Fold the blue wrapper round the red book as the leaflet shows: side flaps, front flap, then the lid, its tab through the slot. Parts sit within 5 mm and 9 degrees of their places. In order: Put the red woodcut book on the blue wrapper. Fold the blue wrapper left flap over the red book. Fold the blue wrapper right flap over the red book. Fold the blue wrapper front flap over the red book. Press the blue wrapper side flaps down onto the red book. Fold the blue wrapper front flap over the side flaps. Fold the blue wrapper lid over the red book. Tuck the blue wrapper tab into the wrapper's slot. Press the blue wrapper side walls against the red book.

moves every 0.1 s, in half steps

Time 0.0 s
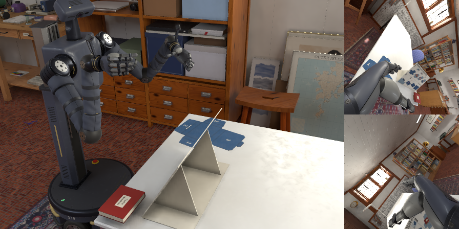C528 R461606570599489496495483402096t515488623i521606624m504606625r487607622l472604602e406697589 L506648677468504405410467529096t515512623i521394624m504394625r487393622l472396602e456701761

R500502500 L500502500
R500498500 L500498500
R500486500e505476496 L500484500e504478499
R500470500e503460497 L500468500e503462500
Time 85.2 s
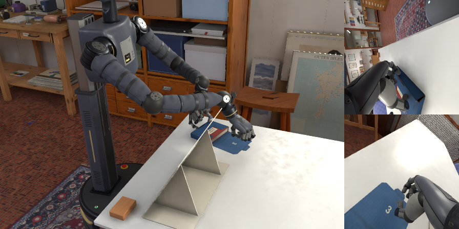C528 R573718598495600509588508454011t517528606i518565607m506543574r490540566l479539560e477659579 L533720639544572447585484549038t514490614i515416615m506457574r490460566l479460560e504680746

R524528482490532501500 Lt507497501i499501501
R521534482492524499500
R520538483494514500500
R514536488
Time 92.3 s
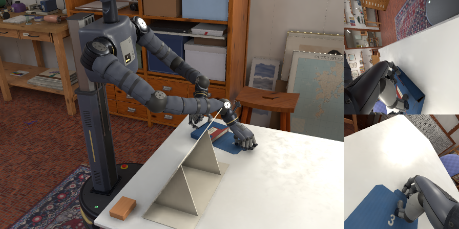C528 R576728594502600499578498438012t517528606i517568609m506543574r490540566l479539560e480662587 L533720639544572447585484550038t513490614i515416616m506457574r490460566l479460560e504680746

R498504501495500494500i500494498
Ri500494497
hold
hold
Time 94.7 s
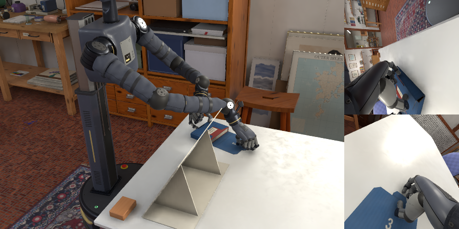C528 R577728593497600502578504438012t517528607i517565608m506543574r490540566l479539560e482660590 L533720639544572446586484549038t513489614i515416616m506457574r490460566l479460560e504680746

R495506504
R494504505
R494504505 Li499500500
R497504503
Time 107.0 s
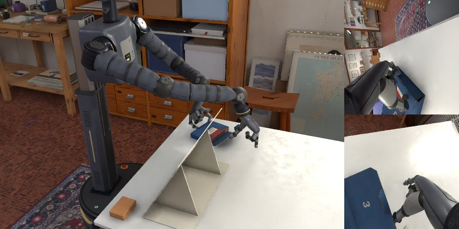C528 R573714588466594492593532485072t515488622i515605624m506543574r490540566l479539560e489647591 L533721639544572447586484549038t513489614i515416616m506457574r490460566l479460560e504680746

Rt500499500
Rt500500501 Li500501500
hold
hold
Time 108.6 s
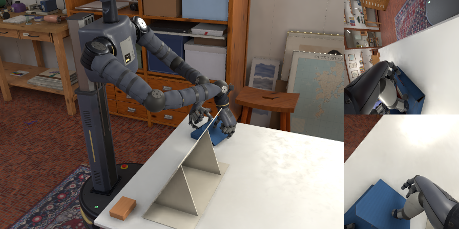C528 R552716614465590526570543444046t515505625i515589626m506543574r490540566l479539560e479657580 L533721639544572447585484549038t513490614i515416616m506457574r490460566l479460560e504680746

R496528514510516505500t500486498
R499518508
R500510503501502502500
hold
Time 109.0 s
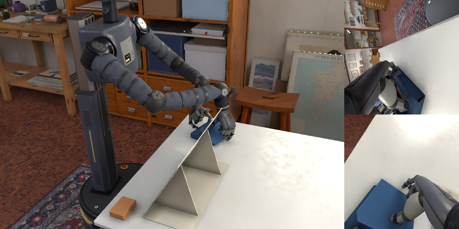C528 R552718616465588531566547442056t514497624i515592625m506543574r490540566l479539560e479659582 L533721639544572447585484549038t513490614i515416616m506457574r490460566l479460560e504680746

Rt502499500
R500506503501500502500t502500500
R498506504504500505500t502501500
R498506504507498508500
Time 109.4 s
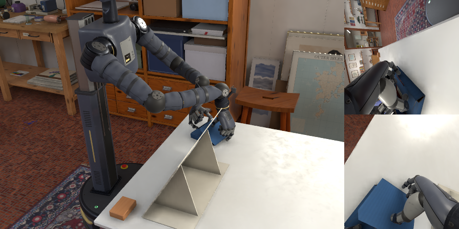C528 R551718616463587533565550443054t515499624i515592625m506543574r490540566l479539560e479659582 L533721639544572447585484549038t513490614i515416616m506457574r490460566l479460560e504680746

R497506505507498508500t502501501
R495504507504500505500t502501501
R494504505501500504500t501502501
R494504505
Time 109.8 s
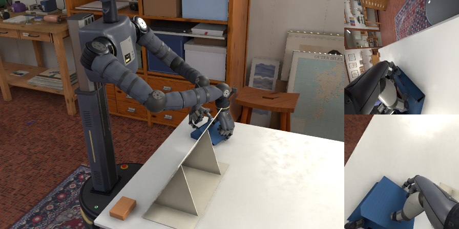C528 R550718617459584535563554444051t516501625i515592625m506543574r490540566l479539560e479659583 L533721639544572447585484549038t513490614i515416616m506457574r490460566l479460560e504680746

R494502508497500497500t500501500
R494502508495500494500t499499499
R492500507497500497500 Li500501501
R492498507501500502500
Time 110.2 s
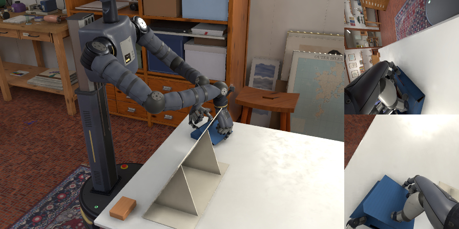C528 R549717619461586534564552443053t516502624i515596625m506543574r490540566l479539560e478659581 L533721639544572447585484549038t513490614i515416616m506457574r490460566l479460560e504680746

R491496508504500505500 Lt508496501
R489496509i500494501
R488496510i500491501
R488498510500498500500t500501500i500490501e499492490
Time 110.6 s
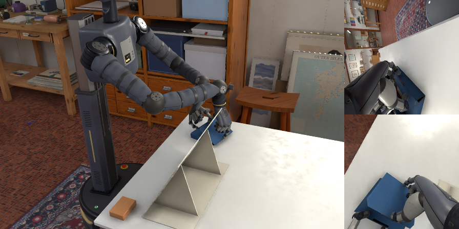C528 R547715620460585535564553444056t515501624i515600624m506543574r490540566l479539560e478659581 L533720639544572447586484549038t513490614i515416616m506457574r490460566l479460560e504680746

R489500509i500488502
Ri500485502 Li499500500
R497506505500500503500i501483502
Ri501481502
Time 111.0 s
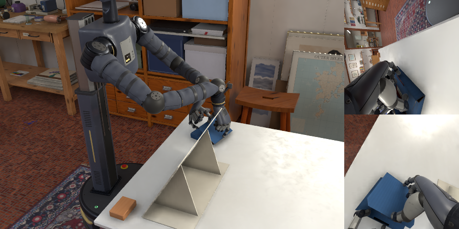C528 R546714621461586534564551443055t515502624i515600624m506543574r490540566l479539560e478658580 L533721639544572447586484549038t513489614i515416616m506457574r490460566l479460560e504680746

R495508504i501480502
Ri501479502
Ri501479502 Li500501499
Ri501478502
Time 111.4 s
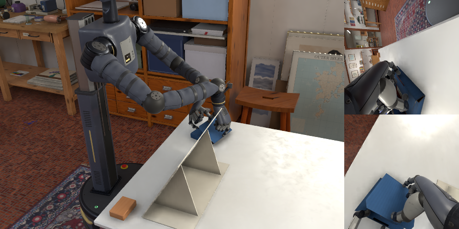C528 R547713620462586533565551443053t515502624i515595625m506543574r490540566l479539560e478658579 L533721639544572447586484549038t513489614i515416616m506457574r490460566l479460560e504680746

Ri501479502
Ri501480501 Li499501500
Ri502481501
Lt508497501
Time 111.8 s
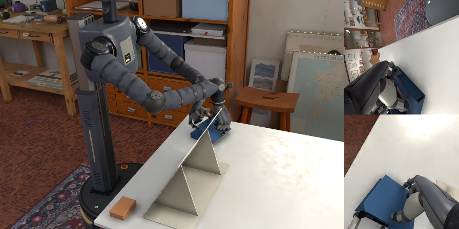C528 R547713620462587533565550443050t515502624i514590626m506543574r490540566l479539560e478658579 L533721639544572447585484549038t513489614i515416615m506457574r490460566l479460560e504680746

hold
hold
Ri502489500
Ri501500500
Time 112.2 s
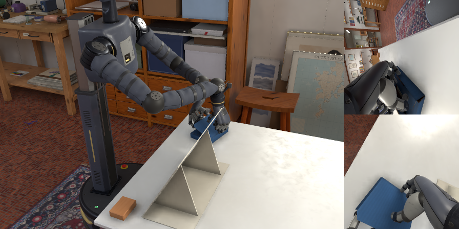C528 R546713621461586534564551443043t515502624i516575626m506543574r490540566l479539560e477658579 L533721639544572447585484549038t513490614i515416615m506457574r490460566l479460560e504680746

Ri500505500 Li500500501
Ri500508500
Ri500511500
Ri500513500
Ri500516500
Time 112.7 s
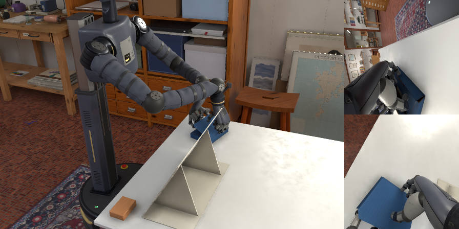C528 R546713621461585534564552443044t515502624i515579626m506543574r490540566l479539560e478658580 L533720639544572447586484549038t513490615i515417616m506457574r490460566l479460560e504680746

Ri500518499
Ri500519499 Lt508496500
Ri501519498
Ri501516498
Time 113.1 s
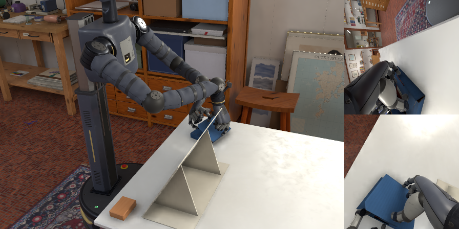C528 R546713621461586534564551443054t515502624i515599624m506543574r490540566l479539560e478658580 L533721639544572446586484549038t513490614i515416616m506457574r490460566l479460560e504680746

Ri501508499
R498508501501500502500i501500501
R500498500499500498500i501495502
R503492497495500494500t500503501i500490503 Li499500500
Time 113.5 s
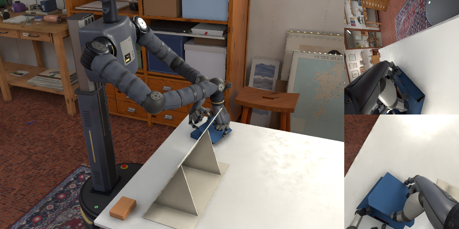C528 R546713621462587533565550443056t515502624i515602624m506543574r490540566l479539560e477659579 L533721639544572446586485549038t513489614i515416616m506457574r490460566l479460560e504680746

R508494493491500489500t500510501i500483503m500500498r500500498l500500498
R512502490492500491500t500516500i500479502m500500497r500500497
R517512486500500500500t501517500i501481501m500500497r500500497l501500497 Lt508497501
R517522486508500509500t500491500i500505499m500500502r500500502l500500501
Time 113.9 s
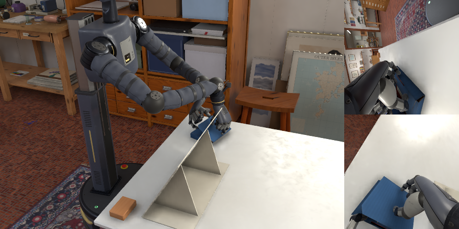C528 R548713619465589530566547441028t516518625i516579627m506543572r490540563l479539557e477658579 L533721639544572447586484549038t513489614i515416616m506457574r490460566l479460560e504680746

R515526490512500514500r500500502
R506524498510500512500t499484499i499514498m500500502l500500502
R497514503507500508500i499507499r500500501
R494506505t500498500i500502500
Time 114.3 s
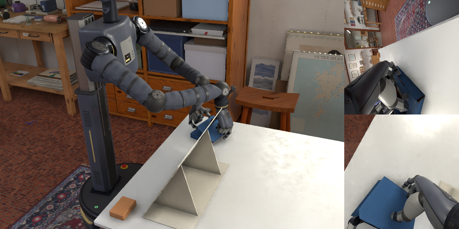C528 R548716619459584536563555445053t515501624i515594625m506543574r490540566l479539559e479658582 L533721639544572447586484549038t513489614i515416616m506457574r490460566l479460560e504680746

R492498507501500502500i500499500 Li500501501
R491496508t500501500 Lt509497501
R489496509500500500500
R491498508499500498500
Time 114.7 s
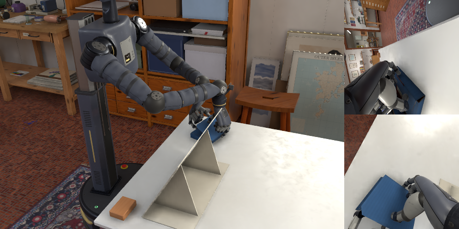C528 R546715621458584536563555445052t515502624i515593625m506543574r490540566l479539559e478659581 L533720639544572446586484549038t513490614i515416616m506457574r490460566l479460560e504680746

R495500504
R500502503499500498500i500498500
hold
R502504499i500497501 Li499500500
Ri500496501
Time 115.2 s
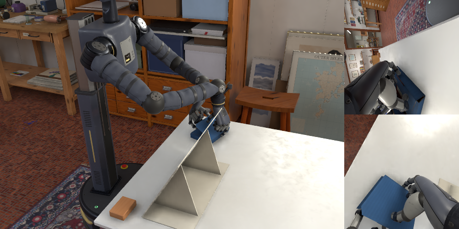C528 R545714621460584535563554444052t515502624i515594625m506543574r490540566l479539559e477659580 L533720639544572446586484549038t513490615i515416616m506457574r490460566l479460560e504680746

hold
hold
hold
Ri500497500
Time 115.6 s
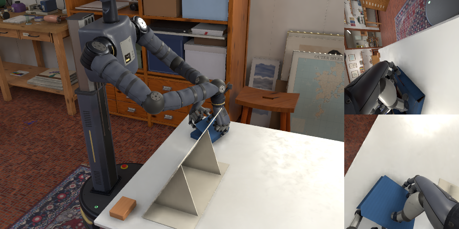C528 R545714621460584535563554444051t515502624i515593626m506543574r490540566l479539559e477659580 L533721639544572447586484549038t513490614i515416616m506457574r490460566l479460560e504680746

hold
Ri500497500
hold
hold
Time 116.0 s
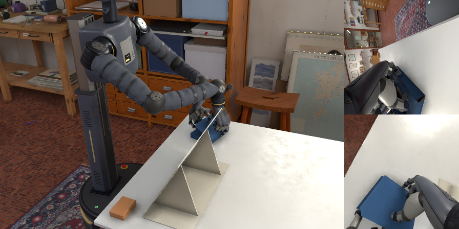C528 R545714621460584535563554444051t515502624i515592625m506543574r490540566l479539559e477659580 L533721639544572447586484549038t513490614i515416616m506457574r490460566l479460560e504680746

R500502500 L500514497501498502500
R498502501497500497500 L500508494503496497500
R498504501493500492500 L497508497503484495500
R497506503491500489500 L491508502503472495500
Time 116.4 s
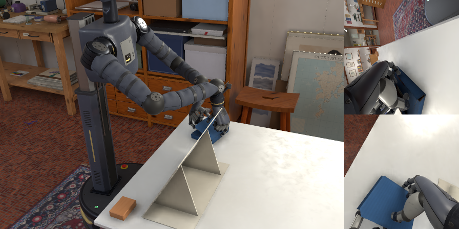C528 R545715622462586533565550443051t515502624i515592625m506543574r490540566l479539559e477659579 L533720638549571450582480553037t516489615i515416616m506457574r490460566l479460560e504681746

R494506502490500488500 L490508506503466497500t505498500
R495508504490500488500 L492508507501468502500
R495508504491500489500 L492510507498470504500t503499500i501500500
R498506504492500491500 L494508505495470504500t500500499
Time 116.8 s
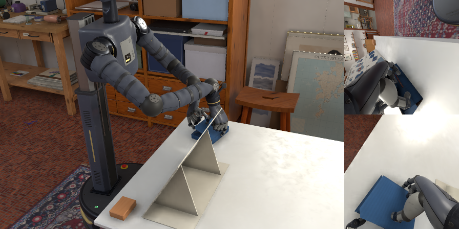C528 R545716622470592526569540440051t515502624i515591625m506543574r490540566l479539559e475661578 L532721640559572463568479570036t520487615i515416616m506457574r490460566l479460560e498684748

R497506503492500491500 L493506504495468504500t498501500
R497506503493500492500 L493504504495472504500t496502500
R497506503496500495500 L497504503497482503500t496502500i500501499
L498504501500494500500t497502500
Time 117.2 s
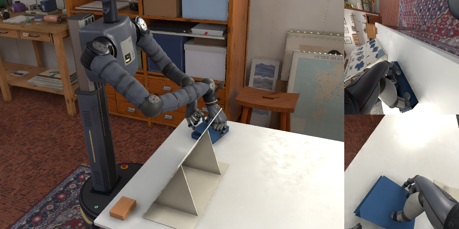C528 R544716622475594522571533438051t515502624i515591625m506543574r490540566l479539559e474661577 L530721641563572473554484583038t517489615i516415616m506457574r490460566l479460560e492689748

R500504500499500498500 Li499501500
hold
Ri500499501 L500502500
hold
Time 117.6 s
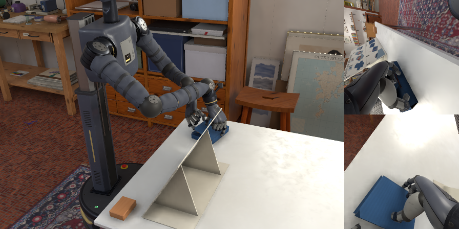C528 R545716622476595521571532438051t515502624i515591625m506543574r490540566l479539559e474661577 L530721642564572473554483583038t515490615i515417615m506457574r490460566l479460560e492689748

hold
Rt500500501i500499500
R498504501
R498502501 Li499499501
R498502501
hold
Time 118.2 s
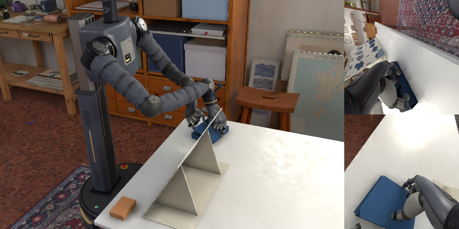C528 R544716622476595521571532438051t515502625i515592626m506543574r490540566l479539559e474661577 L530721642564572473554483583039t515490615i515417616m506457574r490460566l479460560e492689748

hold
R498504501499500498500t500499499 L502504499500500500500
R498504501496500495500i500498499 L502504499500502500500
R498506501495500497500
R498506501495500497500 Li500498500
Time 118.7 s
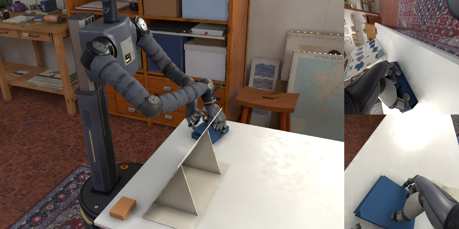C528 R544716622478596519572529437051t515502624i515592625m506543574r490540566l479539559e474662577 L530721642563572473555483582038t515490615i515417616m506457574r490460566l479460560e492689748

R498504501495500494500 L502504499500498500500
R498504501495500494500t501499500i500498501
hold
hold
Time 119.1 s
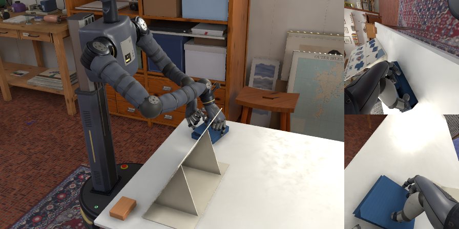C528 R544717623481597516573525436052t515501624i515592625m506543574r490540566l479539559e474662577 L530721642564572473554483582039t515490615i515416616m506457574r490460566l479460560e492689748

R500504500
hold
L500502500500498500500i499498500
R498504501497500497500e500492494 L502502499500496500500
R497506503493500492500t500501500 L500502497500496500500
R497508503491500489500
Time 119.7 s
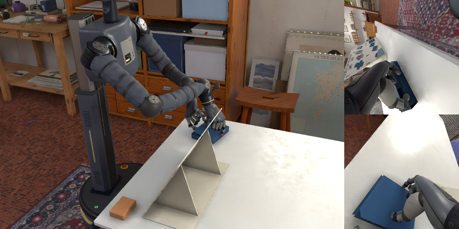C528 R544717623483598514574521436052t515501624i515592625m506543574r490540566l479539559e474662577 L530721642564573474553483583039t515490615i515416616m506457574r490460566l479460560e491689747

R497508503491500489500i501498500 L502502499500498500500
R497508503492500491500
R497508503492500491500 Li500499500
L502502499
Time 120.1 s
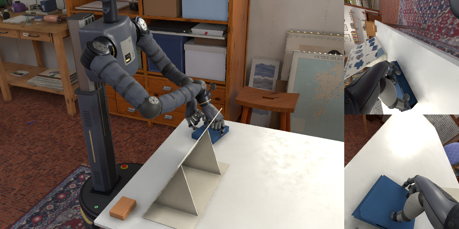C528 R544718623490599508575513435051t515501624i515592625m506543574r490540566l479539559e473663577 L530721642564573475552483584039t515490615i515416616m506457574r490460566l479460560e491689747

hold
Ri500498501
hold
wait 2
R499488496503504497500i499498500 L503484510495498507500
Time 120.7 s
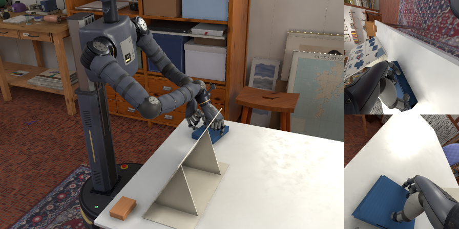C528 R544718623491599507575511435052t515501624i515592626m506543574r490540566l479539559e473663577 L530721641564573475552483584039t515490615i515416616m506457574r490460566l479460560e491689747

R495470491507506496500 L507466520490498516500e507488523
R483458486513510494500 L515460524485496523500i500501500e514484525
R467458480519514494500i500501499 L523464517484496527500
R452470478523514493500 L536468506484496530500
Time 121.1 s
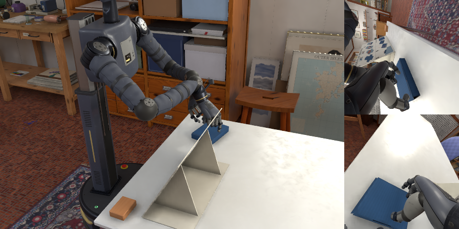C528 R540710621496598517570515430050t515502624i515590626m506543574r490540566l479539559e468662571 L533713645553579469551500586039t515490615i515416616m506457574r490460566l479460560e494686752

R444482477523514493500e440500446 L544476496484494530500
R439496478523516493500e436502450 L549486490484494530500
R438506480523516493500 L551496485482496528500
R443520483520514493500 L548508482482496528500
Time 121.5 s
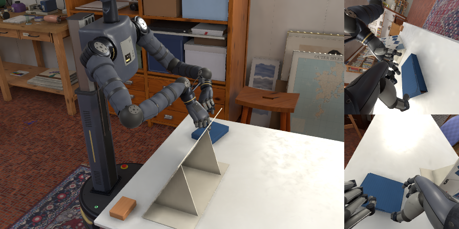C528 R527708616505594534563523426051t515502624i515591625m506543574r490540566l479539559e453664560 L543709643535585460545522586039t515490615i515416616m506457574r490460566l479460560e499684749

R451530486519512494500 L544518481482494528500
R465538493515510495500 L534530481484494524500
R480540498509506498500 L524540485487496519500
R491536502 L512542490493498511500
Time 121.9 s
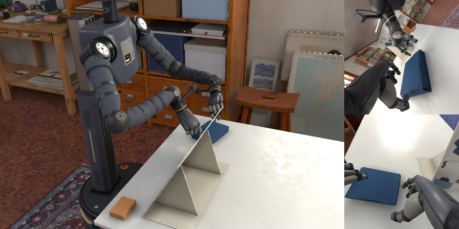C528 R519715615511589543558529424051t515502624i515591625m506543574r490540566l479539559e442667556 L550715639520585451537540584039t515490615i515416616m506457574r490460566l479460560e500685740

R498528501 L505536493
R502518506 L496522493500500500500
R508506509 L492508491
R508502509 L493502492
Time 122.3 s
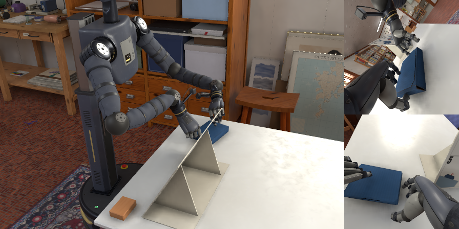C528 R520718616511589544558530424051t515502624i515591625m506543574r490540566l479539559e442668558 L550720637519585450536541584039t515490615i515416616m506457574r490460566l479460560e499687738

R507502508 L495502494
R504502505 L496502495
hold
Ri501501501
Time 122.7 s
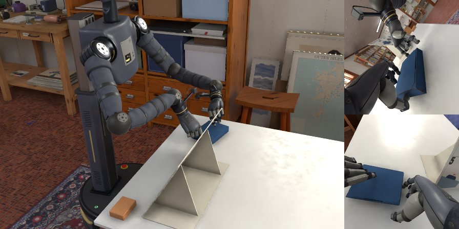C528 R521718617511589543558530424051t515502624i515592625m506543574r490540566l479539559e443669558 L549720636519585450536541584039t515491615i515416616m506457574r490460566l479460560e499687737

hold
hold
hold
hold
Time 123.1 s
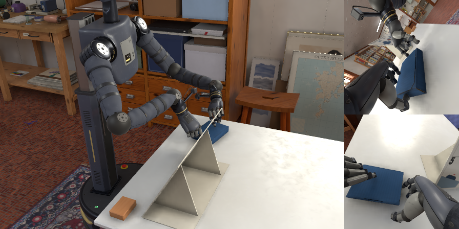C528 R521718617511589543558530424051t515502624i515592626m506543574r490540566l479539559e443669558 L549720636519585450536541584039t515491615i515416616m506457574r490460566l479460560e499687737

R495502494t500492500i500508499 L504502505t501503506i500493509
R490498488t500486499i500516497 L509500511t496514509i500484510
R490482488i500513498e493480482 L512482514t497519507i500483506
R491464489i500505499e499474480 L510462512t499516502i501488499
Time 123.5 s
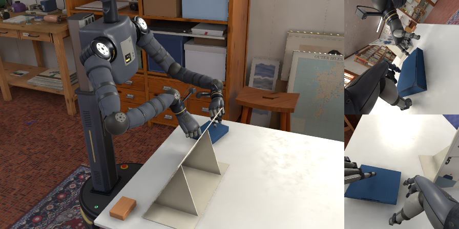C528 R519716615511589543558529424071t515489623i515606623m506543574r490540566l479539559e441667556 L550718638519585450536541584060t512504624i515400625m506457574r490460566l479460560e499686738

R490446488 L510446515t503509499
R488436486 L512438516
R487432485 L513432515
R488434486 L512434514
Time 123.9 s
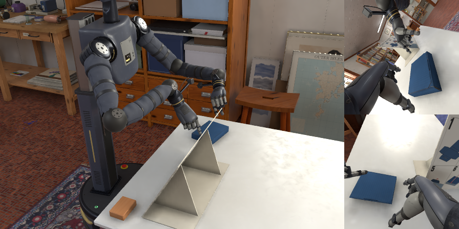C528 R517703612511589543558529424072t515488623i515606624m506543574r490540566l479539559e441661552 L553704641519585450536541584070t515512623i515399625m506457574r490460566l479460560e503682742

R491440487 L508442512
R492448491 L509448511
R493460492e505472488 L508458509
R496468493 L505468506
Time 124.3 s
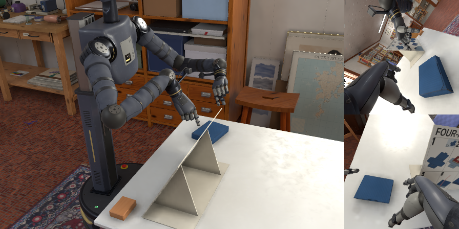C528 R515691610511589543558529424072t515488623i515606624m506543574r490540566l479539559e441656549 L555693643520584450536541584070t515513623i515399625m506457574r490460566l479460560e507678745

R497484497 L503484503
hold
hold
R500502500 L500502500
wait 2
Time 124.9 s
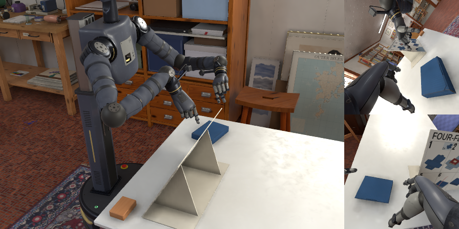C528 R515688610511589543558530424072t515488623i515606624m506543574r490540566l479539559e441655549 L555690644519585450536541584070t515513623i515399625m506457574r490460566l479460560e508677745

L498502501
hold
hold
hold
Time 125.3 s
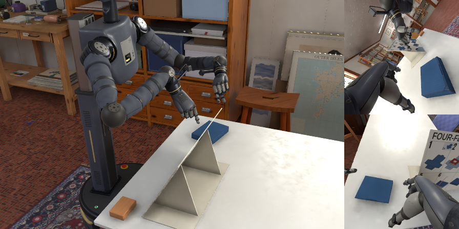C528 R515688610511589543558530424072t515488623i515606624m506543574r490540566l479539559e441655549 L555690644519585450536541584070t515513623i515399625m506457574r490460566l479460560e507677745

hold
hold
hold
hold
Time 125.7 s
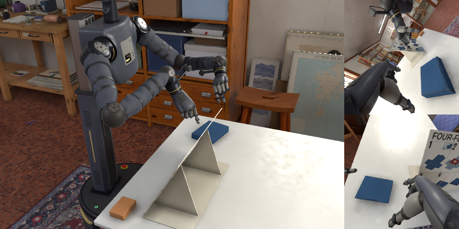C528 R515688610511589543558530424072t515488623i515606624m506543574r490540566l479539559e441655549 L555690644519585450536541584070t515513623i515399625m506457574r490460566l479460560e507677745

done
